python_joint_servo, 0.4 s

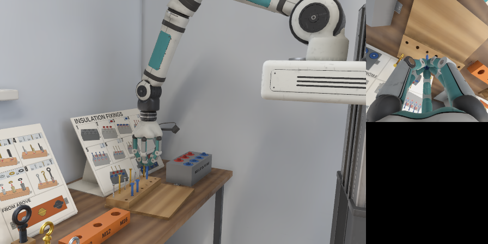R joints 11 58 97 1 24 -75, 576 -99 120, 0 0 -100, 44 90 0, 9, tips 0 -13 146, 11 -4 146, 7 10 146, -8 11 146, -13 -4 146. Torso joints 864. Base. Camera 99 858 432, 34 -93 -15, -94 -35 3
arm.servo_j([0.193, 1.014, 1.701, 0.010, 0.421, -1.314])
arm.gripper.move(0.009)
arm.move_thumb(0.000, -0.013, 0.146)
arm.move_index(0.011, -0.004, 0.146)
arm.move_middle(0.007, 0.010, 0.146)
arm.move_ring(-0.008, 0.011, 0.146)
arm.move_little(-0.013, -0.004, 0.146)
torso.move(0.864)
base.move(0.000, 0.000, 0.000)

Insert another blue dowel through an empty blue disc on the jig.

arm.servo_j([0.243, 0.829, 1.798, 0.009, 0.511, -1.363])
arm.gripper.move(0.000)
arm.move_thumb(0.000, -0.006, 0.142)
arm.move_index(0.003, -0.001, 0.141)
arm.move_middle(0.001, 0.001, 0.140)
arm.move_ring(-0.002, 0.003, 0.140)
arm.move_little(-0.004, -0.001, 0.141)
